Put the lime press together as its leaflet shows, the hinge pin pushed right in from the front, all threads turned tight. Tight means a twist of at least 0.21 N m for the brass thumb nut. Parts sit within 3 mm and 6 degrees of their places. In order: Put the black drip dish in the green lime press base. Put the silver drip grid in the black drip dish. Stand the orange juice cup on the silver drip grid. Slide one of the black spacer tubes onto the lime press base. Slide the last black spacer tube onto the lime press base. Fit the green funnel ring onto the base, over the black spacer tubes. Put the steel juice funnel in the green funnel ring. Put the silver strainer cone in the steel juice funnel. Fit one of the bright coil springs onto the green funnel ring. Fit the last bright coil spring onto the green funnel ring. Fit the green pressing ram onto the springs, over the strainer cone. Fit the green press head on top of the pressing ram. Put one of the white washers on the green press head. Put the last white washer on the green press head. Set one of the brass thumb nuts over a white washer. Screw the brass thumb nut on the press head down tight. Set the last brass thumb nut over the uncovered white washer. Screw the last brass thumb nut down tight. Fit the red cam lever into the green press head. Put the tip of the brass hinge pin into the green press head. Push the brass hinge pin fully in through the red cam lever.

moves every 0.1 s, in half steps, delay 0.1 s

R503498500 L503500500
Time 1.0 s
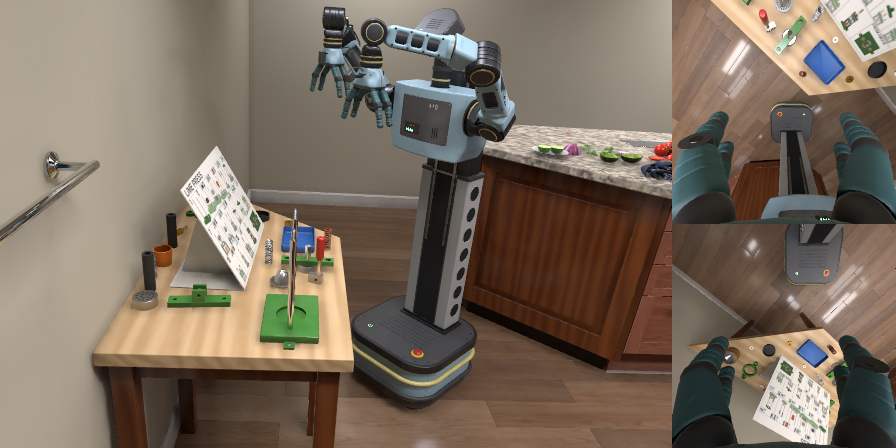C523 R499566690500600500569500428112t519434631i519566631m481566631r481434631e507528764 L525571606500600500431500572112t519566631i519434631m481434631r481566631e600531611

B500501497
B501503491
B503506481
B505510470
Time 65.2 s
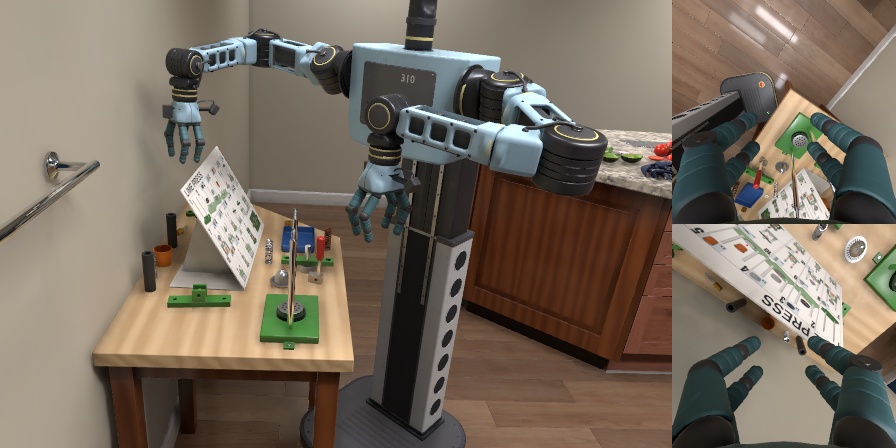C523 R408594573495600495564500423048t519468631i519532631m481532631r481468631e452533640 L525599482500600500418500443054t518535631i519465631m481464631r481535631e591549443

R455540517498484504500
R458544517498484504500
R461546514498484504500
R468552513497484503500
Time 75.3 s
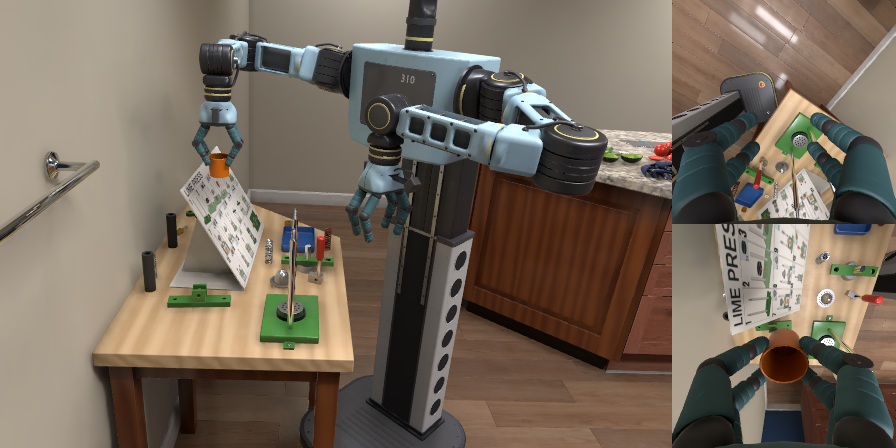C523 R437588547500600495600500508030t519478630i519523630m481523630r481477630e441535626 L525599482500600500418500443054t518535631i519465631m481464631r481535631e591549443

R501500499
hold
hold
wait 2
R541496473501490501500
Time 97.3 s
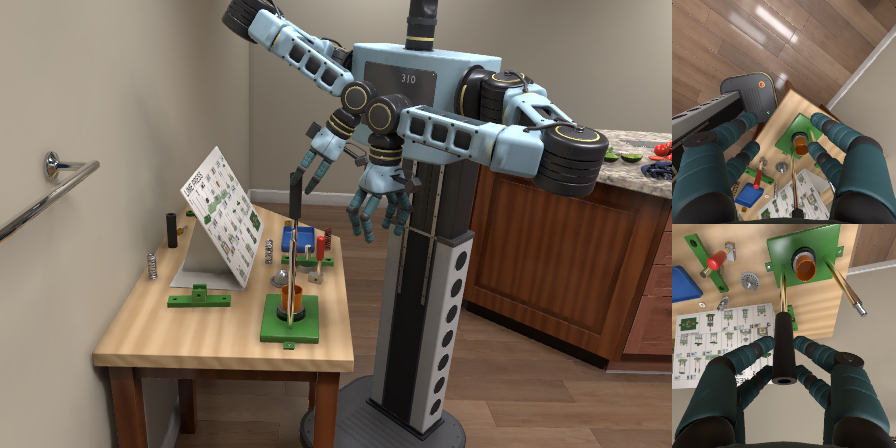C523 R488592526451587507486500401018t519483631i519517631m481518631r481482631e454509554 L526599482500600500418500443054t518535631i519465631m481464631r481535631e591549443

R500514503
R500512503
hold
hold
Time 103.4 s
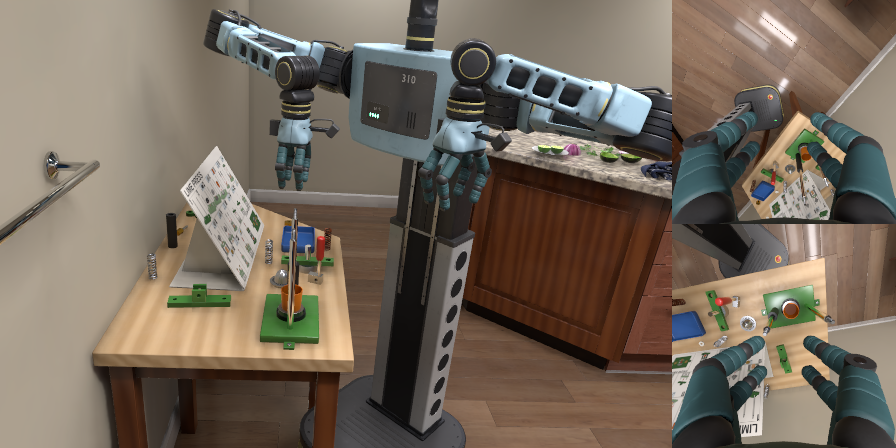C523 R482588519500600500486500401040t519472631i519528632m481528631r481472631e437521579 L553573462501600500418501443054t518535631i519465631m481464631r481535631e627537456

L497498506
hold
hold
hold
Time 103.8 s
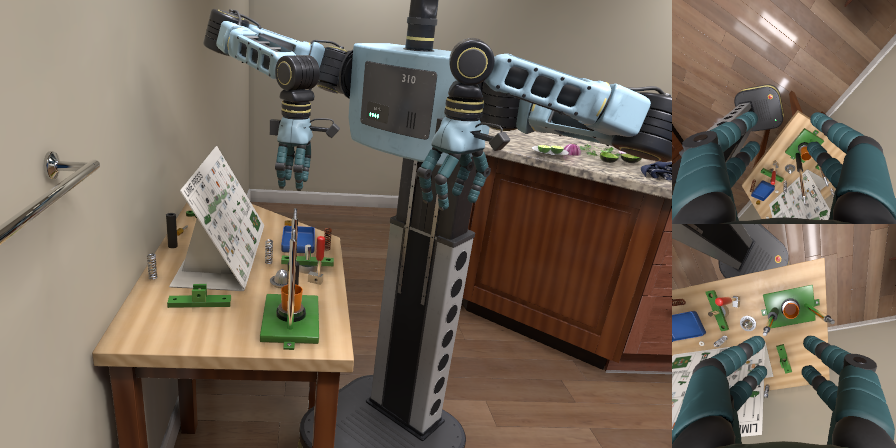C523 R482588519500600500486500401040t519472631i519528632m481528631r481472631e437521579 L553573462501600500418501443054t518535631i519465631m481464631r481535631e626537455

hold
B500500498
B500500487
B499499469
B499499451
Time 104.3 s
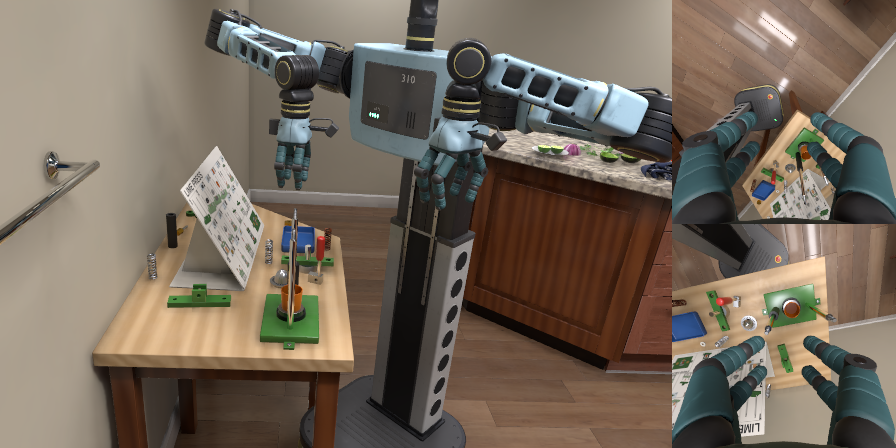C523 R481588520500600500484500401040t519472631i519528632m481528631r481472631e437521581 L551573462500600500417501444054t518535631i519465631m481464631r481535631e625537454

B498499441
B499499439
B499499446
B499500460
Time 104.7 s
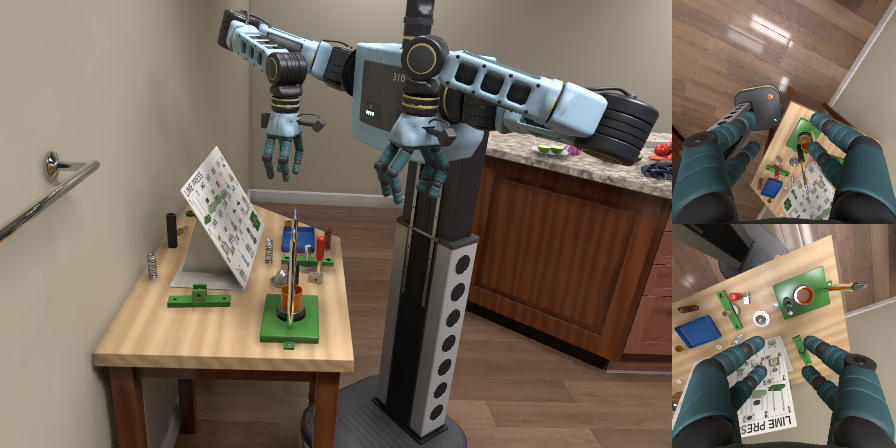C523 R475588534500600500468500405040t519472631i519528632m481528631r481472631e441521600 L534572465501600500409501459054t518535631i519465631m481464631r481535631e607537446

B499500480
hold
hold
hold
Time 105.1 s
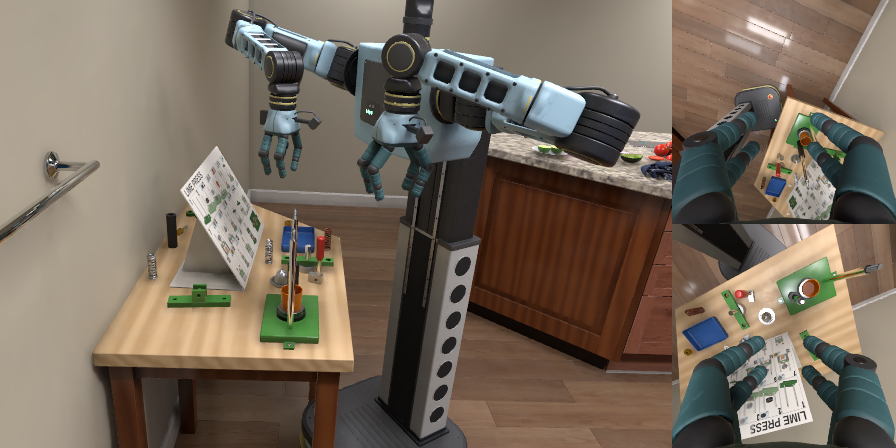C523 R474588539500600500463499407040t519472631i519528632m481528631r481472631e444521608 L529573467501600500407501464054t518535631i519465631m481464631r481535631e598537443

hold
hold
hold
hold
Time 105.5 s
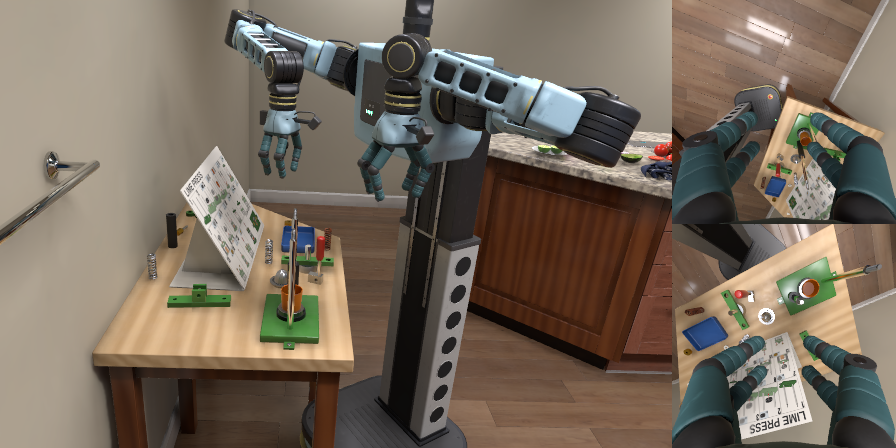C523 R474588538500600500463500407040t519472631i519528632m481528631r481472631e444521608 L529573466501600500407501463054t518535631i519465631m481464631r481535631e598537443

hold
R486492524501524501500
R471486543503548503500i500499500m500499500
R458480563504570504500
R452478572504578504500
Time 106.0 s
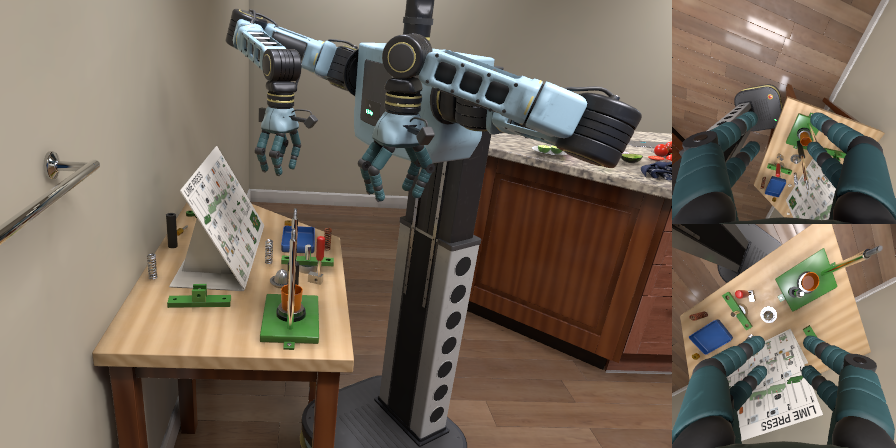C523 R471587542499600500451500413039t519472631i519528632m481528631r481472631e444521611 L529573466501600500407501463054t518535631i519465631m481464631r481535631e599537443

R450476576505582506500
R450476576505584506500e520498577
R450476576507584505500e522500574
R449476574508586503500e524502570
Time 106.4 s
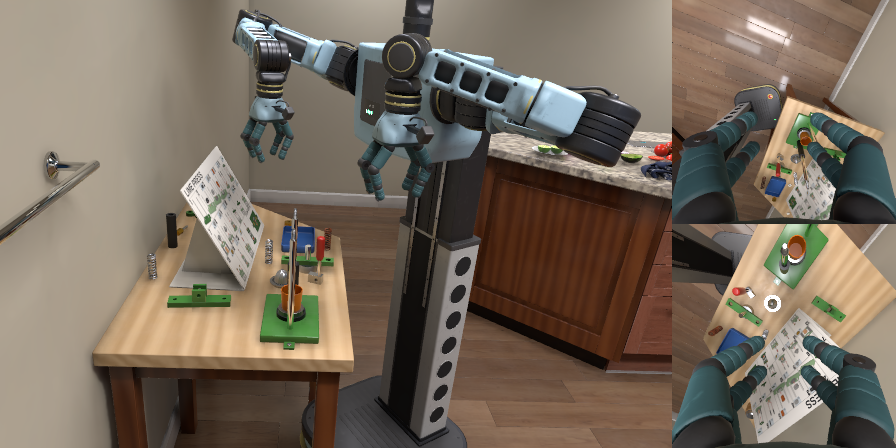C523 R463583553497600503419500442039t519472631i519527632m481527631r481472631e446521623 L529573467501600500407501463054t518535631i519465631m481464631r481535631e599537443

R447476576508586503500
R447476576510586502500
R447476576510584502500
R447476576510584502500
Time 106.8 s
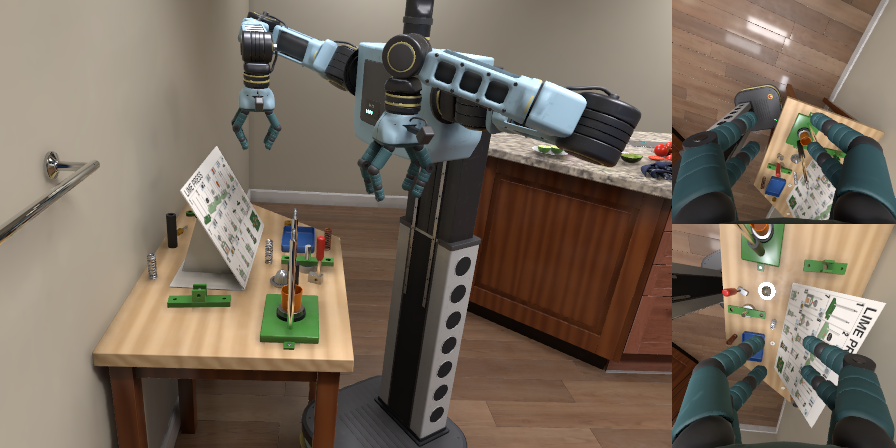C523 R455580564499600508401501484039t519472631i519527632m481527631r481472631e450522635 L529573467501600500407501463054t518535631i519465631m481464631r481535631e599537443

R449476574508584500500
R449476574510586499500
R447476576509586498500
R447476576509586498500
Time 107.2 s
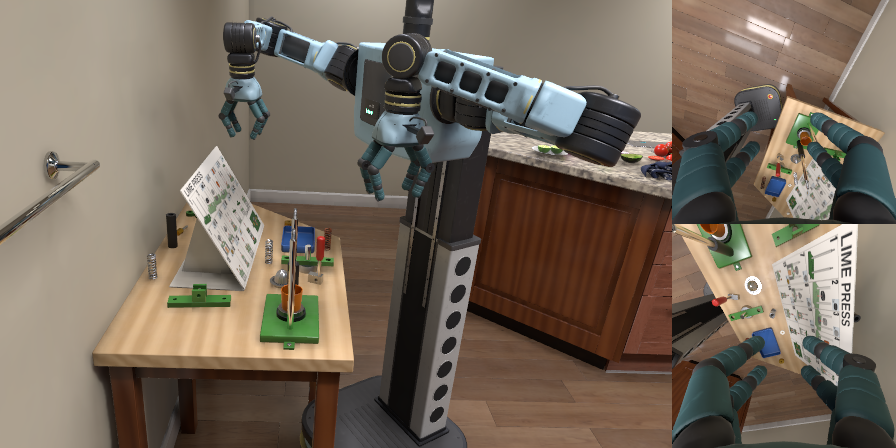C523 R447576576504599511404501529039t519472631i519527632m481527631r481472631e454526644 L529573467501600500407501463054t518535631i519465631m481464631r481535631e599537443

R446478577509584498500
R445480576509584498500
R443486574507584496500
R442492573506586495500
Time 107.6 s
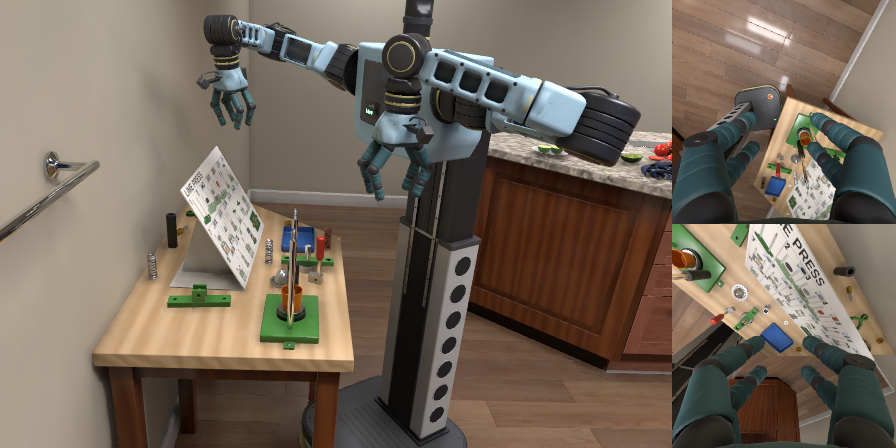C523 R438573587512599511427501568039t519472631i519527632m481527631r481472631e459530651 L529573467501600500407501463054t518535631i519465631m481464631r481535631e599537443

R439502570507586493500
R436512567506586495500
R434524561505584493500
R434536555505584493500
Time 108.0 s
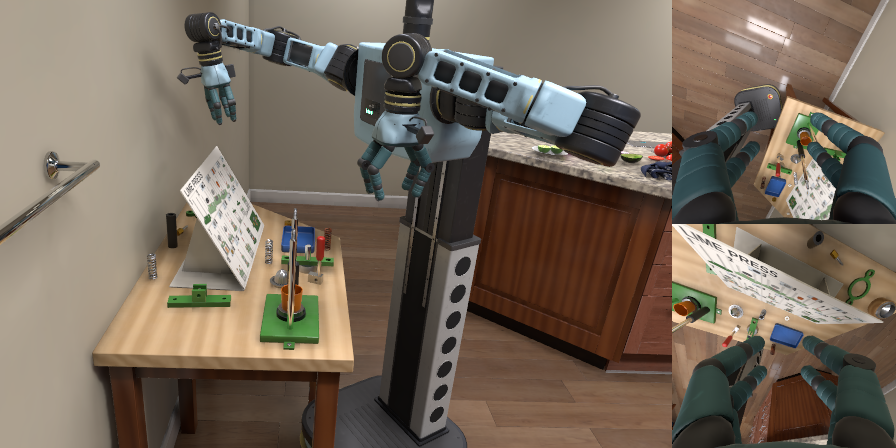C523 R429573598520598506465501594039t519472631i519527632m481527631r481472631e462533655 L529572467501600500407501463054t518535631i519465631m481464631r481535631e599537443

R434546547502584493500
R440552539503580494500
R456540527503560497500
hold
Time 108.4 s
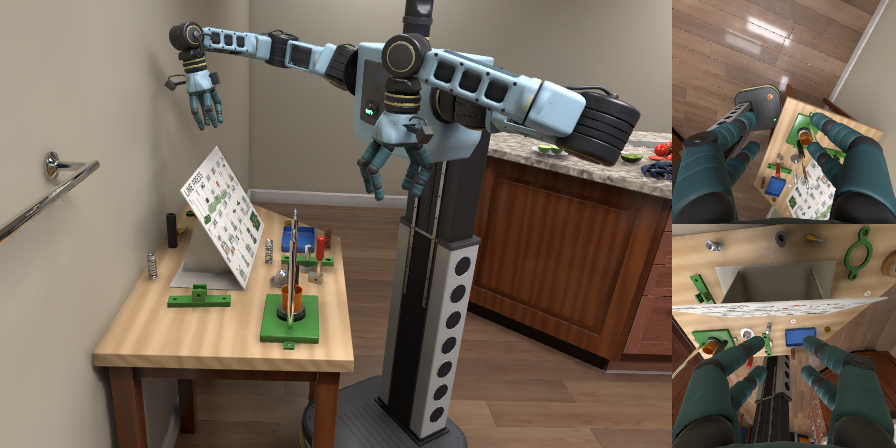C523 R419580605525597497509501600039t519472631i519527632m481527631r481472631e463535656 L529572467501600500407501463054t518535631i519465631m481464631r481535631e599537443

hold
hold
R501500501499502501500
hold
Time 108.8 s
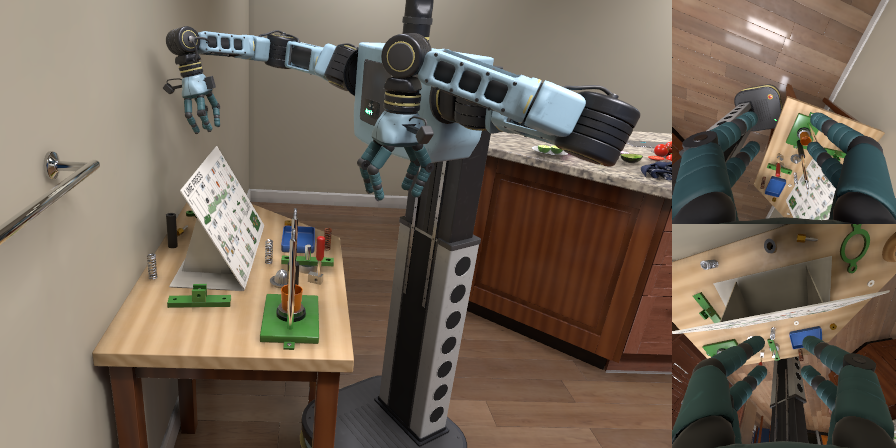C523 R417582606525597496519500598039t519472631i519527632m481527631r481472631e463535656 L529572467501600500407501463054t518535631i519465631m481464631r481535631e599537443

hold
R486522505499524499500
R470544509499550496500
R457564510497572494500
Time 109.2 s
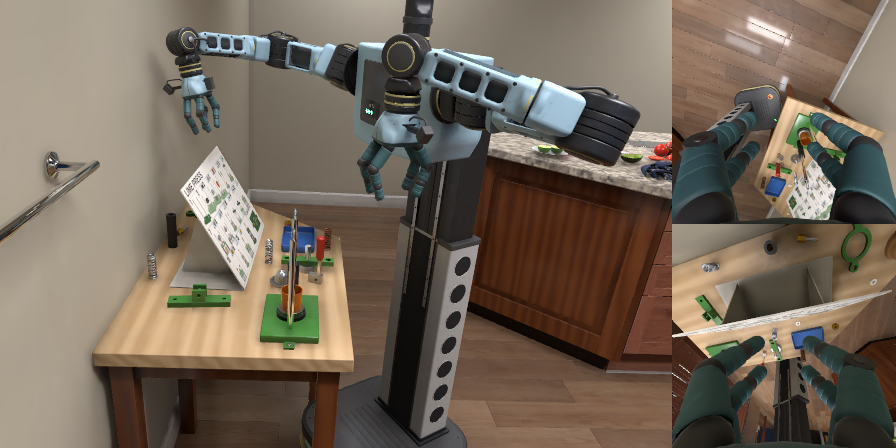C523 R416584606525597493524501597039t519472631i519527632m481527631r481472631e463536656 L529572467501600500407501463054t518535631i519465631m481464631r481535631e598537443

R454574509497582494500
R453578508497584494500
R456578508496586496500
R457578507494586497500
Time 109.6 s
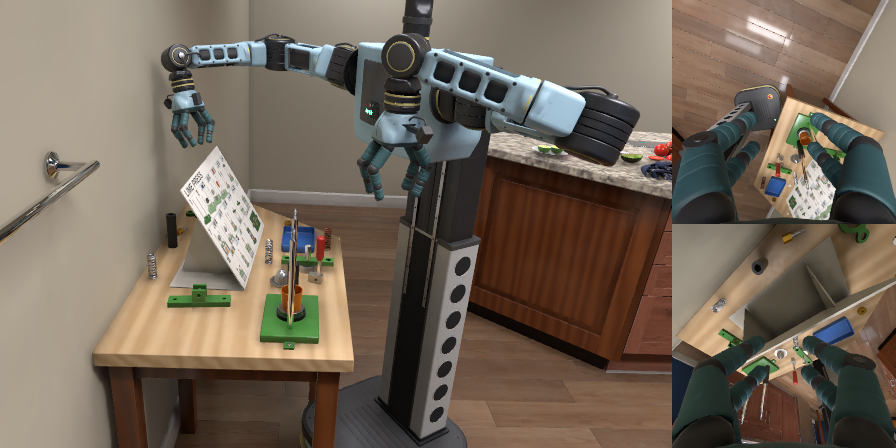C523 R408595607524595482562500579039t519472631i519527632m481527631r481472631e462537655 L529572467501600500407501463054t518535631i519465631m481464631r481535631e599537443

R457580507496586498500
R459580505494586500500
R460582504494586500500
R464584506494586500500
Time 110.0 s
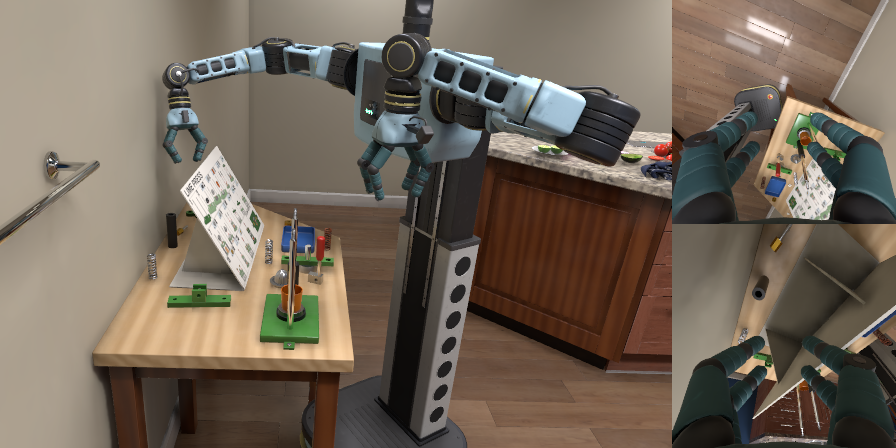C523 R401608608515594470590499543039t519472631i519527632m481527631r481472631e461539655 L529572467501600500407501463054t518535631i519465631m481464631r481535631e599537443

R469584504493586501500r500501500
R472584505493586501500
R474586502491586502500
R480588502491586502500
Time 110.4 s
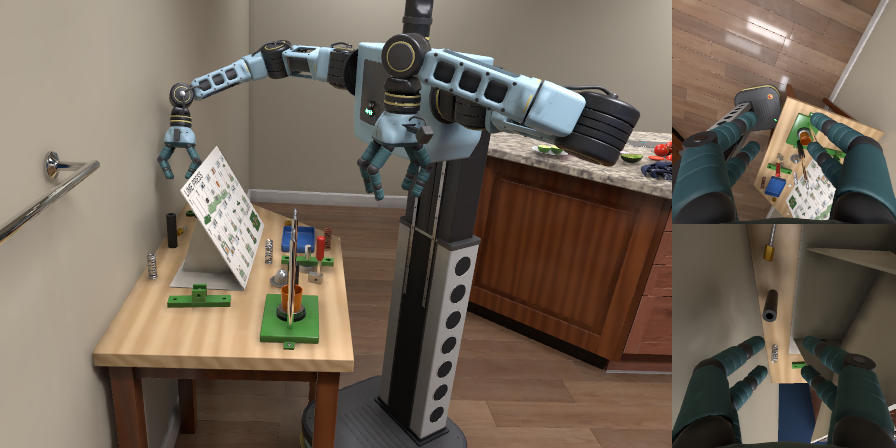C523 R395621608500593464600499499039t519472631i519527632m481527631r481473631e461541655 L529572467501600500407501463054t518535631i519465631m481464631r481535631e599537443

R486588499493582504500
R493584501494568503500
R499576501496550504500
R501558501497532503500
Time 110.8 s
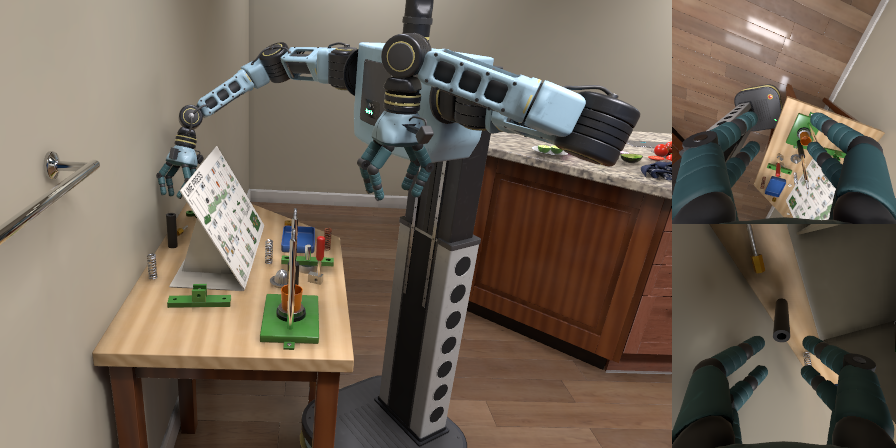C523 R392635608484592464591499459039t519472631i519527632m481527631r481473631e461543654 L529572467501600500407501463054t518535631i519465631m481464631r481535631e599537443

R503540500
R501522499
hold
hold
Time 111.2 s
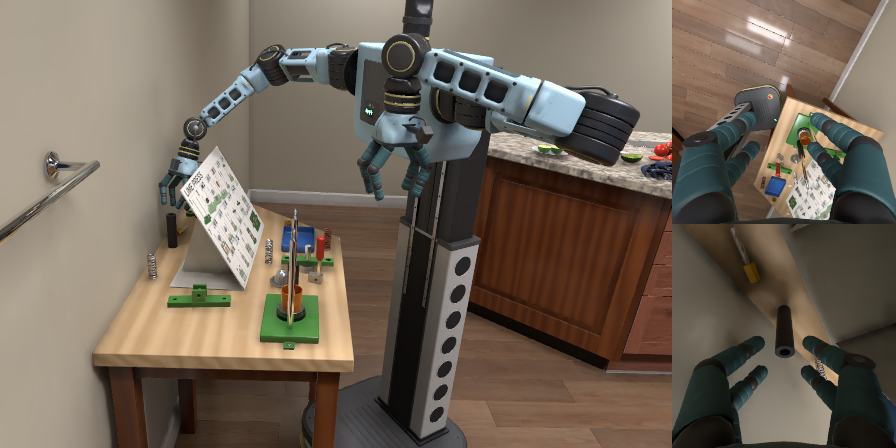C523 R392641608480591465586500450039t519472631i519527632m481527631r481473631e460545653 L529572467501600500407501463054t518535631i519465631m481464631r481535631e598537443

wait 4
R503498497
hold
hold
hold
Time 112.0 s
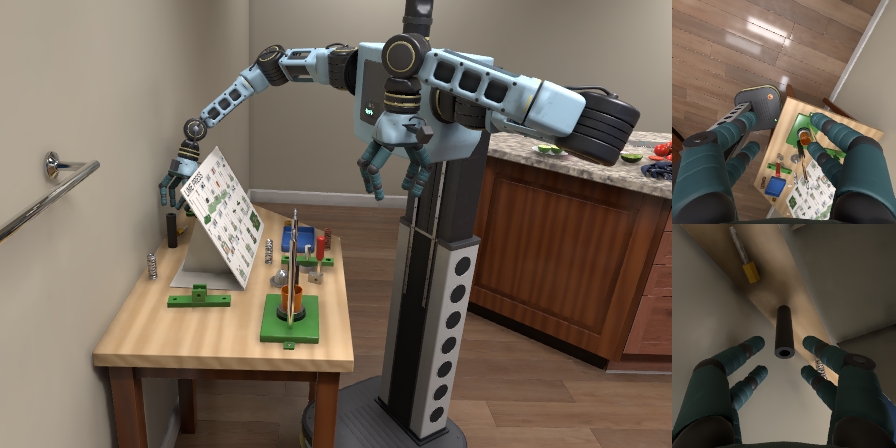C523 R392642608480591465586500450039t519472631i519527632m481527631r481473631e459545652 L529572467501600500407501463054t518535631i519465631m481464631r481535631e598537443

hold
R502520496
R502540493
R502556493501498501500
R500554497
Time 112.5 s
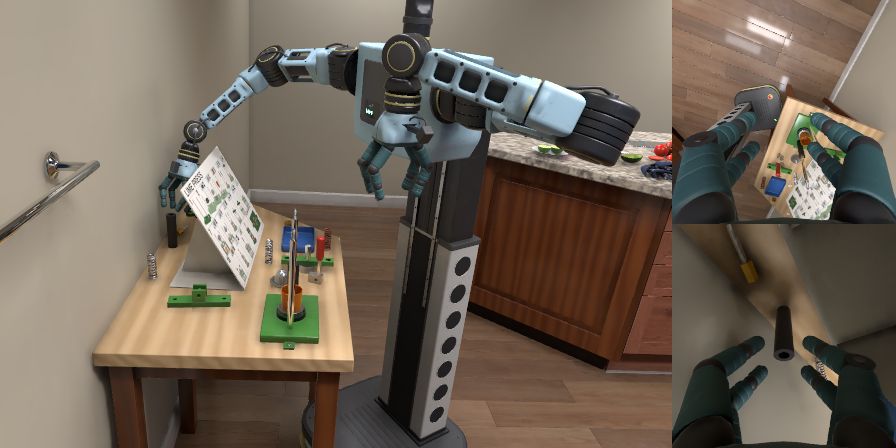C523 R392644607480591464586500450039t519472631i519527632m481527631r481473631e458546651 L529572467501600500407501463054t518535631i519465631m481464631r481535631e598537443

R501538499
hold
R503508500
Rt500506500i500494500m500495500r500506500
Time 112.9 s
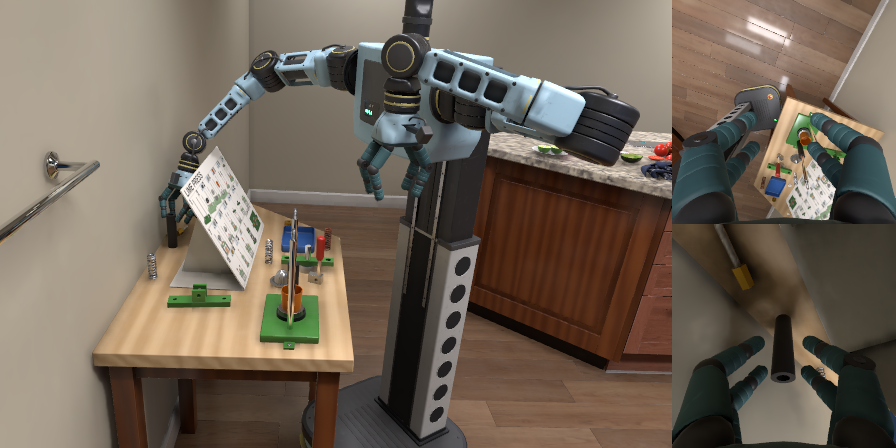C523 R392651607480591465587500450039t519472631i519527632m481527631r481473631e456549648 L529573467501600500407501463054t518535631i519465631m481464631r481535631e599537443

Rt500510500m500490500
Rt500505500i500494500m500496501r500506500
Rt500505500i500494500m500496500r500506500
Rt500502499i500496499r500503499
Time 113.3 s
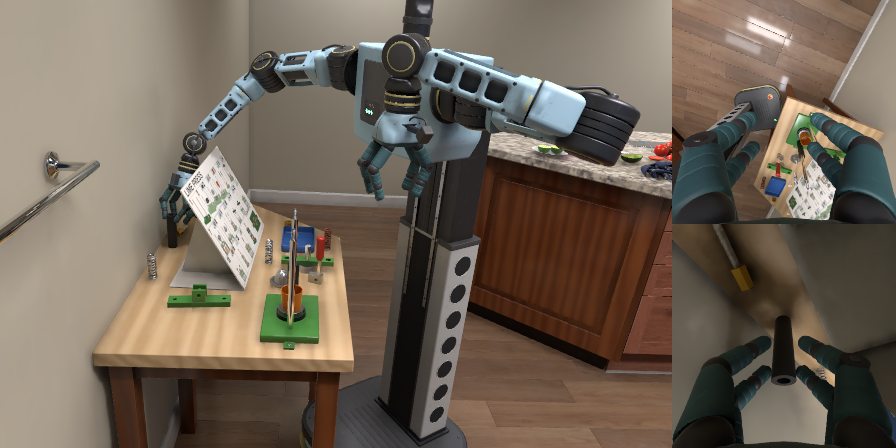C523 R392652607479591465587501450026t519480631i519522631m481521631r481478631e456550647 L529572467501600500407501463054t518535631i519465631m481464631r481535631e599537443

Rt500507498i500490497m500490497r500510497
Rt500511496i500483493m500481493r500518493
Rt500513494i500479490m500476489r500523489
Rt500508496i500486493m500478490r500522490
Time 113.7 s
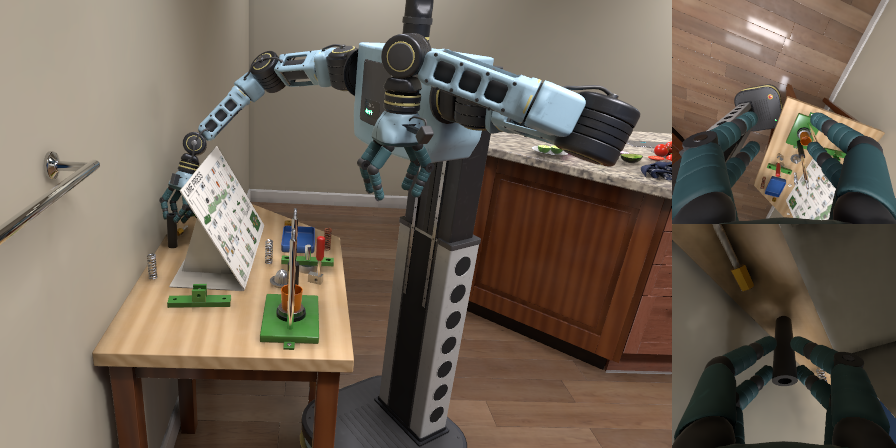C523 R392652607479591465587501450008t519487629i519512629m481519631r481481631e456550647 L529572467501600500407501463054t518535631i519465631m481464631r481535631e599537443

Rt500491504i500512505m500498501r500502500
hold
Rm500497501
Rr500504500
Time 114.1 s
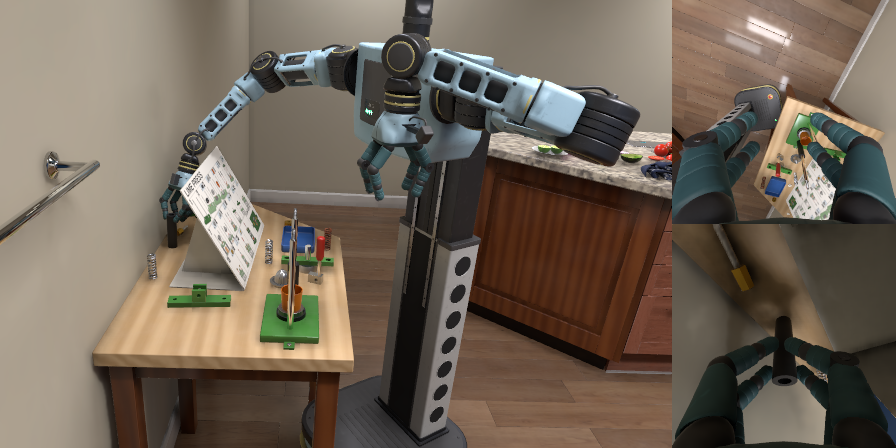C523 R392652607479591465587501450010t519485630i519511629m481520632r481480631e456550647 L529572467501600500407501463054t518535631i519465631m481464631r481535631e599537443

Rm500495499
Rr500505499
R503492500m500495498r500506499
R501464501499496499500m500494498
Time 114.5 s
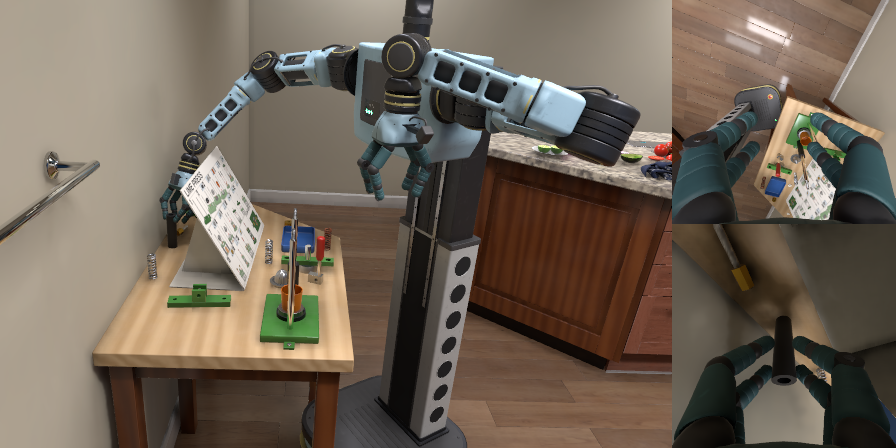C523 R392652607479591465587501450018t519483631i519517631m481519632r481480632e456550647 L529572467501600500407501463054t518535631i519465631m481464631r481535631e599537443

R501428501499492499500r500507498
R500390500499484499500m500494498r500508498
R501366501500478500500m500493498
R503352500500474500500r500508497
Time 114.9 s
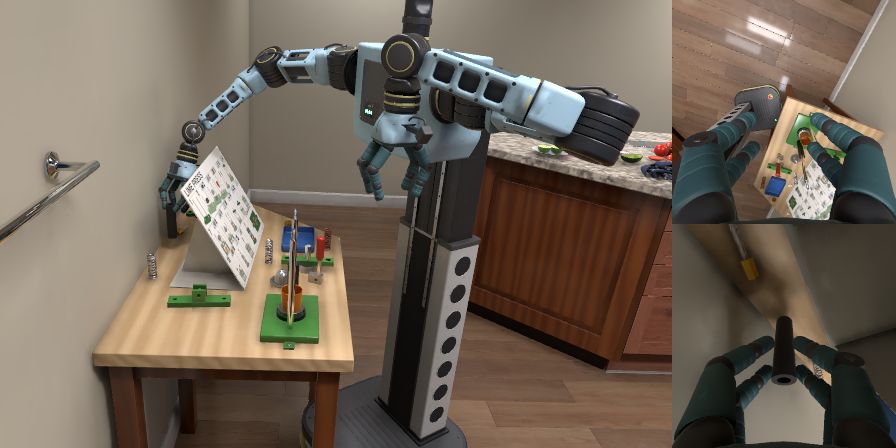C523 R392641607482591464589500455018t519483631i519517631m481519632r481480632e458546651 L529573467501600500407501463054t518535631i519465631m481464631r481535631e598537443

R503346500500474500500r500509497
R500344500500474500500m500492497
R500344500500472500500r500509497
R500344500499472499500m500491497
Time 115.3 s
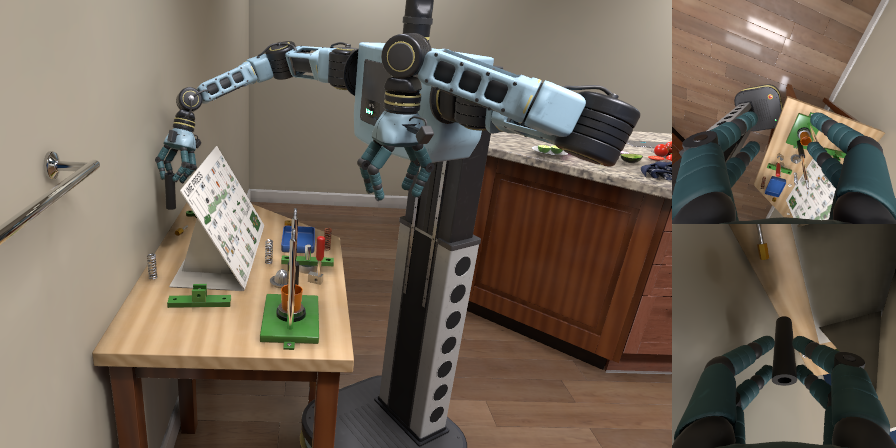C523 R392618607486591462594500467018t519483631i519517631m481519632r481481632e464542658 L529572467501600500407501463054t518535631i519465631m481464631r481535631e598537443

R503344500499472499500r500510496
R510346499499472499500m500490497
R520350501500472500500r500510496
R538360500500474500500
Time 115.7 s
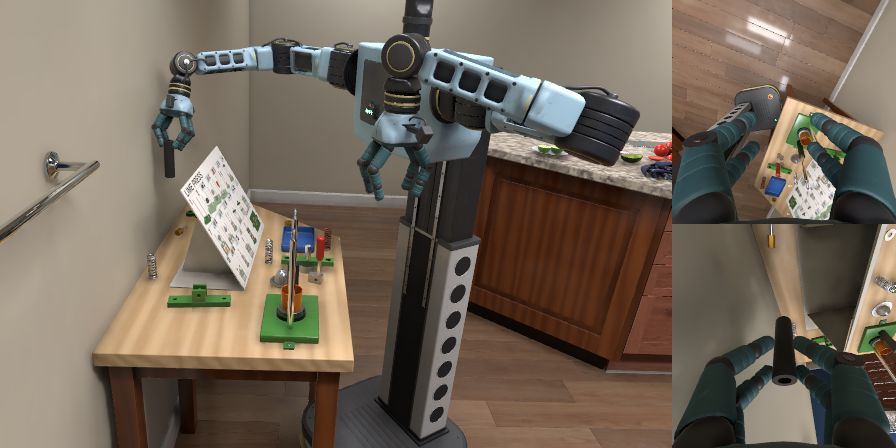C523 R392594607492591460598500481018t519483631i519517631m481519632r481481631e467540660 L529572467501600500407501463054t518535631i519465631m481464631r481535631e598537443

R557374499500474500500m500489496r500511496
R581396499500476497500
R600416500500474497500m500488496e539514527 Le499498499
R620440498500474497500r500512496e554526532
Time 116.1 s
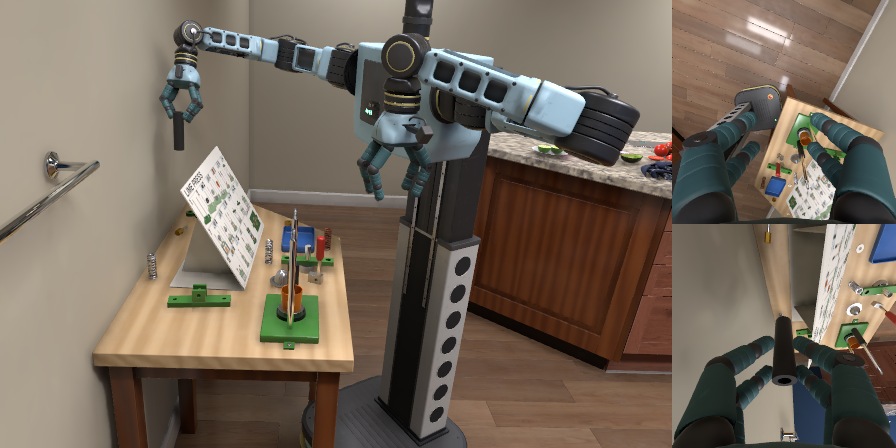C523 R401575607497591459600501494018t519483631i519517631m481519631r481481631e470539662 L529572467501600500407501463054t518535631i519465631m481464631r481535631e598537443

R637460496499472499500m500488496e562536535
R648478486499472499500m500487496e571540535
R652488476499472499500r500513496e568536530
R647494459500472497500e556530522
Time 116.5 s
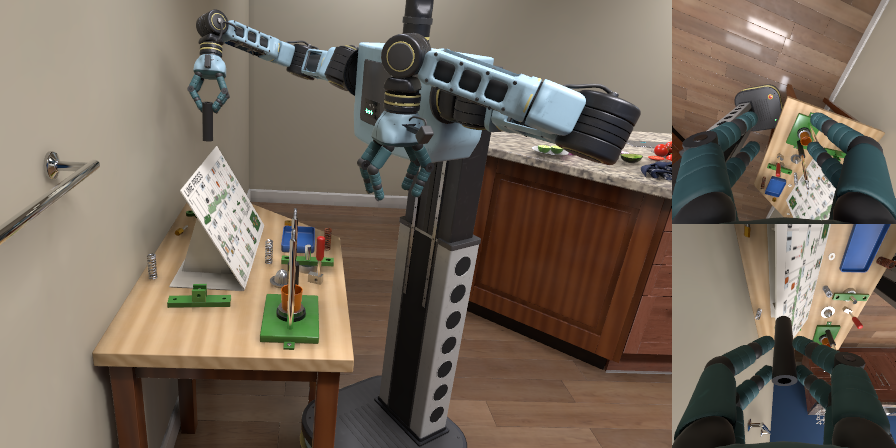C523 R421569606502591459600501508018t519483631i519517631m481519631r481481631e479543668 L529572467501600500407501463054t518535631i519465631m481464631r481535631e599537443

R638494440500472497500m500486496e532520511
R625494417500470497500r500514495
R610494398500470497500m500486495
R594494381500470497500r500515495
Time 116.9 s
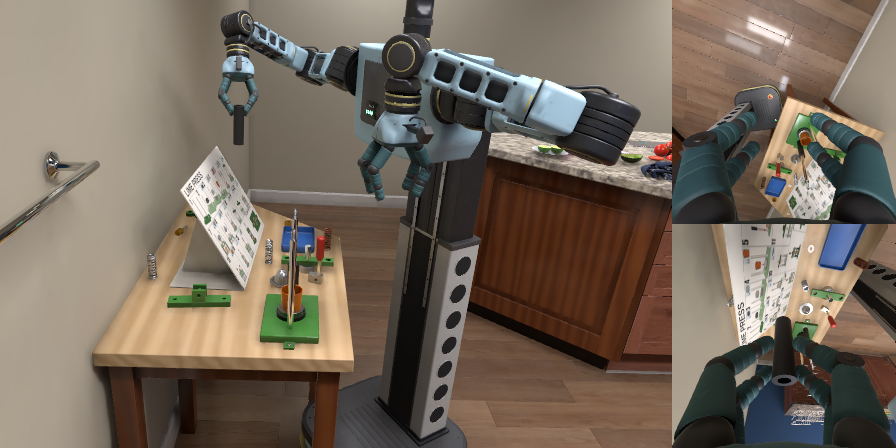C523 R442568596508592460598501522018t519483631i519517631m481519632r481481631e486547670 L529572467501600500407501463054t518535631i519465631m481464631r481535631e598537443

R579494370499472496500
R566492363497472497500m500485495
R559492358497472497500r500516495
R557492355497472500500m500485494e392428412
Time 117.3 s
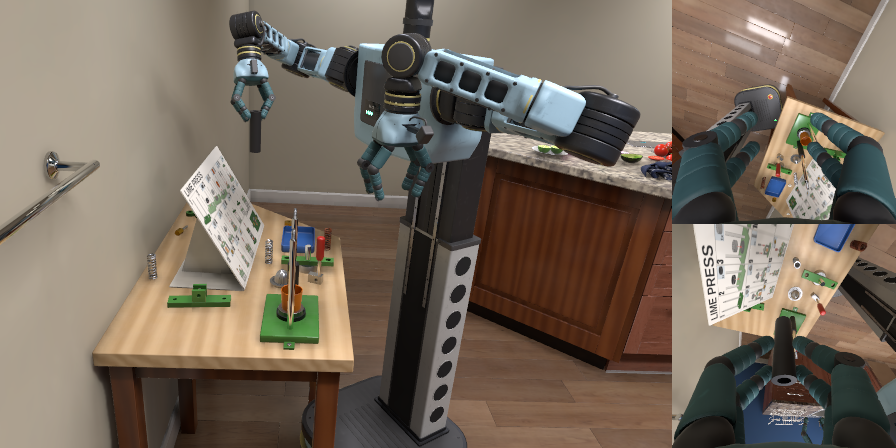C523 R454567577514592463593500536018t519483631i519517631m481518632r481481631e475541666 L529572467501600500407501463054t518535631i519465631m481464631r481535631e598537443

R557492355497472500500e392430395
R554492355497474500500m500484494r500517494e403424383
R554492355497474500500
R554492355497474500500
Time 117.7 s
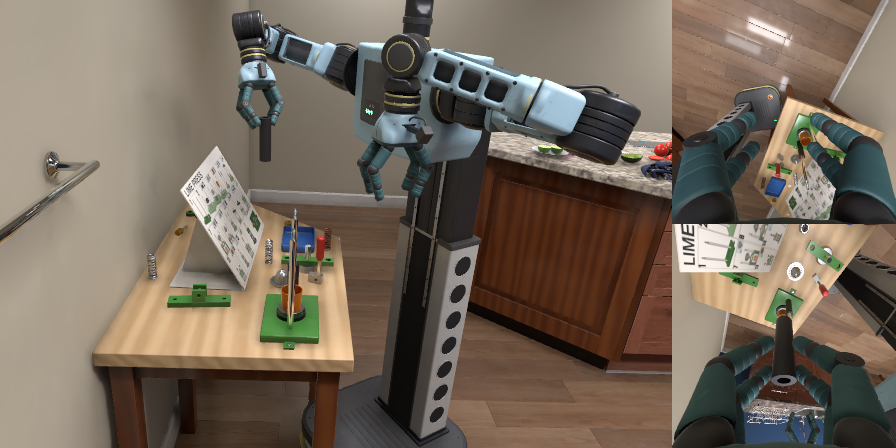C523 R461566554520592466587500550018t519483631i519517631m481518631r481481632e458530651 L529573467501600500407501463054t518535631i519465631m481464631r481535631e598537443

R554492355497474500500
R553492353496474498500m500484494r500518493
R553496353496472498500
R552502356496472498500r500519493
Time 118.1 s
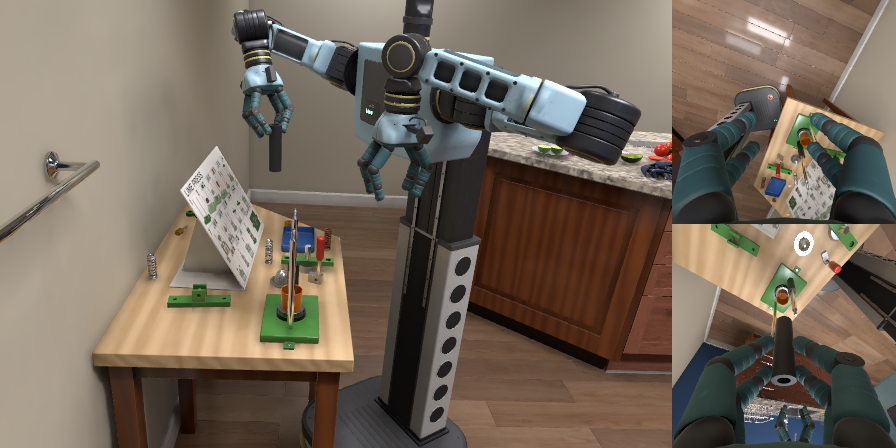C523 R469565532525592469579499561018t519483631i519517631m481518631r481481632e447521628 L529573466501600500407501463054t518535631i519465631m481464631r481535631e599536443

R552512362497474500500m500483493e491488343
R546526376497476500500e501496360
R541542394497480500500r500519492
R530560421497480500500r500520492
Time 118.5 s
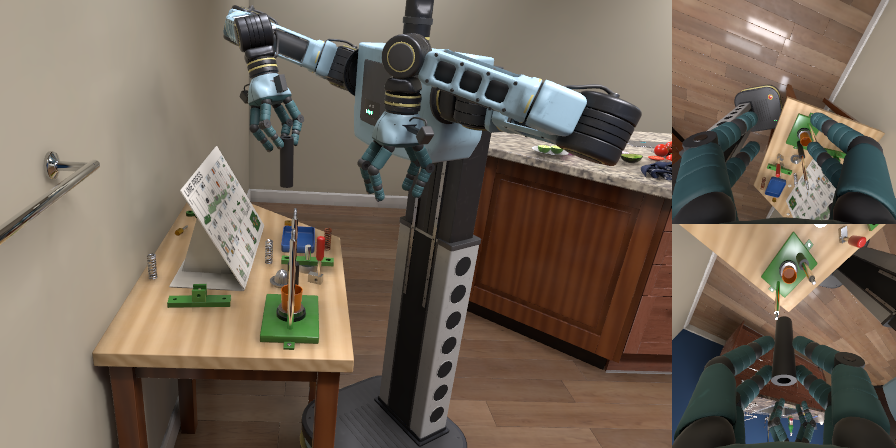C523 R476568511530592473569499572018t519483631i519517631m481518631r481481632e444518603 L529573466501600500407501463054t518535631i519465631m481464631r481535631e599536443

R522574444497482500500m500482493
R514578468
R508574485r500520492
R504552496
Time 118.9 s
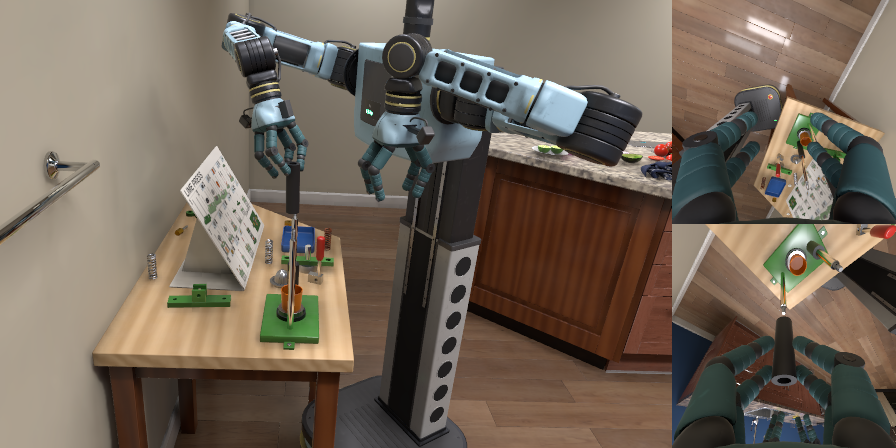C523 R479579501532592476563499578018t519483631i519517631m481518631r481481632e445522590 L529573466501600500407501463054t518535631i519465631m481464631r481535631e599537443

R504528502497498500500r500521491
Rm500481492
hold
Rr500521491
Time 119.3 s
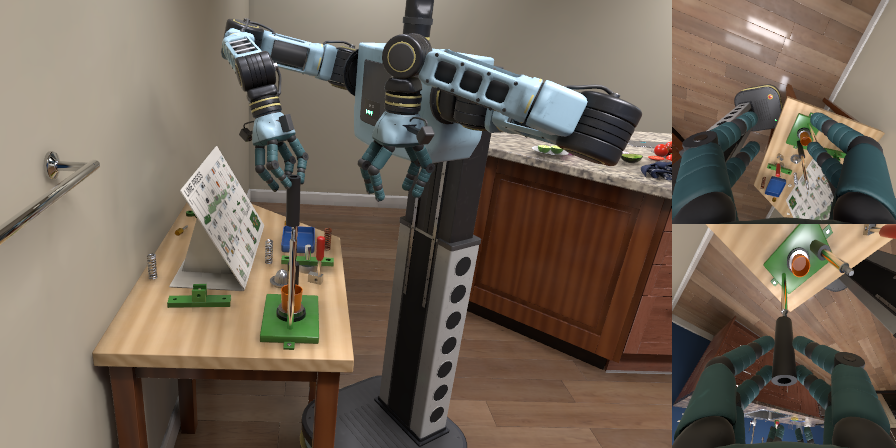C523 R480584501532591475562500579018t519483631i519517631m481518631r481482631e445525589 L529573466501600500407501463054t518535631i519465631m481464631r481535631e599537443

R500500503m500480492
Rr500522491
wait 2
Rr500522490
Rm500479491r500523490
hold
R503500503501500501500
R506502503503500503500
R506504503m500478491
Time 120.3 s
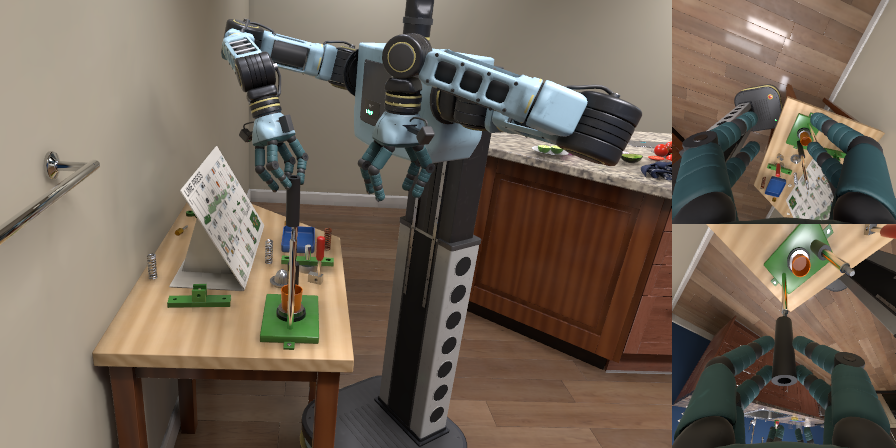C523 R480584501532591475562500579018t519483631i519517631m481518631r481482631e445526589 L529573466501600500407501463054t518535631i519465631m481464631r481535631e599537443

R504508504
R503510503r500524489
R501512504
R501512504
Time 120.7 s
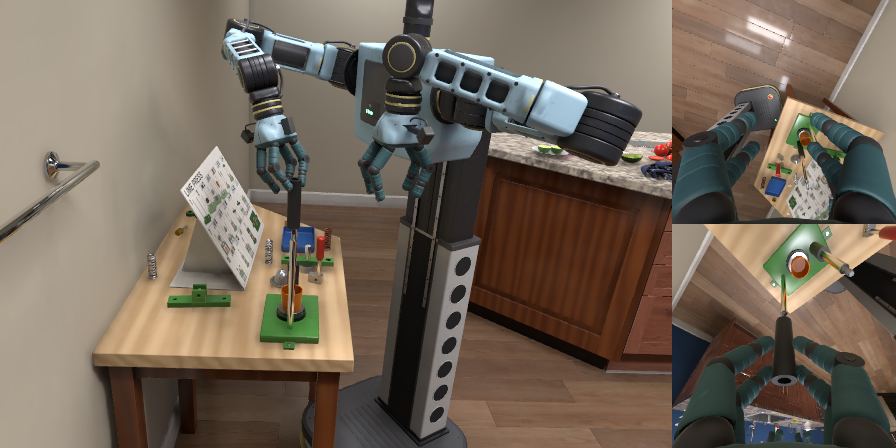C523 R480585501531592476562500579018t519483631i519517631m481518631r481482631e445525588 L529573466501600500407501463054t518535631i519465631m481464631r481535631e599537443

R501514504m500477490
R501514504
R500514503
R500512503r500525489
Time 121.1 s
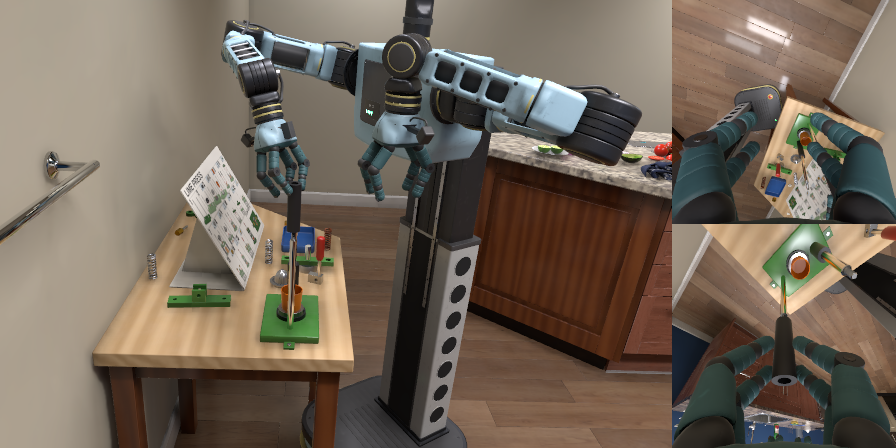C523 R481587501531592476562500579018t519483631i519517631m481518631r481482631e445526588 L529573466501600500407501463054t518535631i519465631m481464631r481535631e599537443

R500512503m500476490
R501512504
R503512503
R503512503
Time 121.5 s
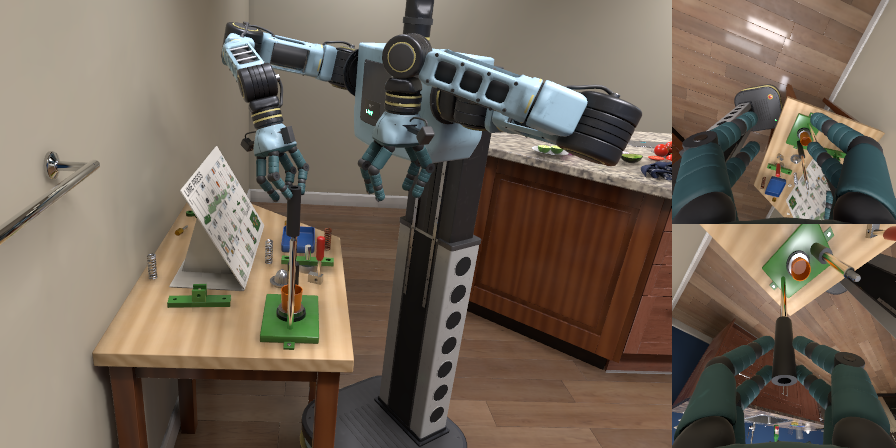C523 R480589501531592476562499579018t519483631i519517631m481518631r481482631e445527588 L529573466501600500407501463054t518535631i519465631m481464631r481535631e599537443

R500512503r500526488
R500512503m500475489
R500512503
R501512504
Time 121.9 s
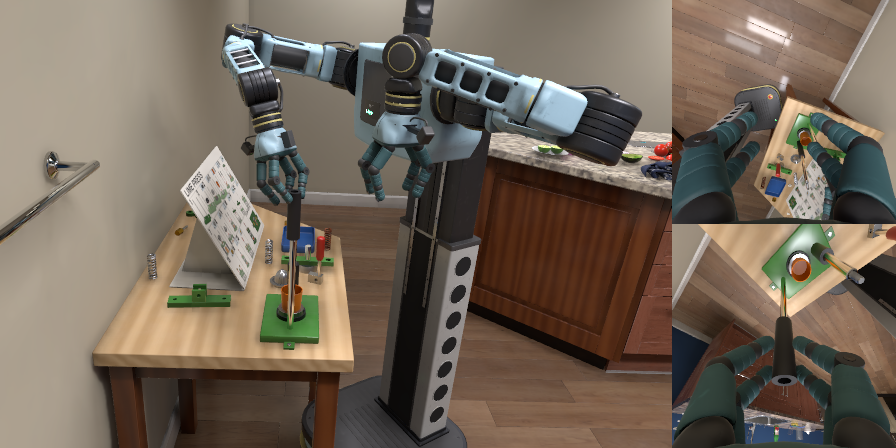C523 R480591501531592476562500579018t519483631i519517631m481518631r481482631e445528587 L529573466501600500407501463054t518535631i519465631m481464631r481535631e599537443

R501512504
hold
Rm500474489r500527488
hold
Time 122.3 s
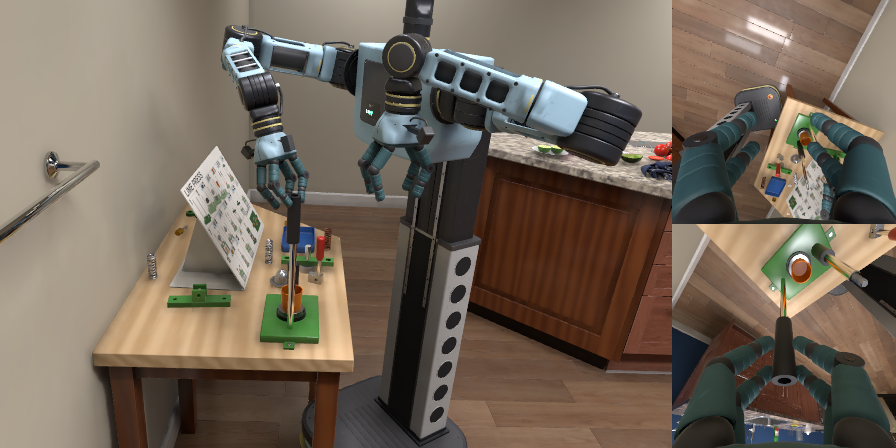C523 R480593501531592476562500579018t519483631i519517631m481518631r481482631e444529587 L529573466501600500407501463054t518535631i519465631m481464631r481535631e599537443

R500500503
Rm500474488r500527487
hold
Rm500473488
hold
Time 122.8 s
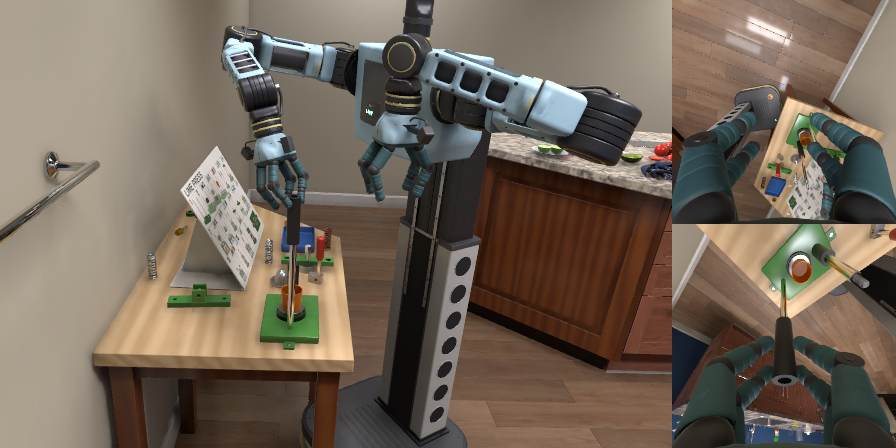C523 R480594501531592476562500579018t519483631i519517631m481518631r481482631e444529587 L529573466501600500407501463054t518535631i519465631m481464631r481535631e599537443

Rm500473487
R500500506
Rm500472487
Rr500528487
R501498504
R501498504
hold
Rm500471486r500528486
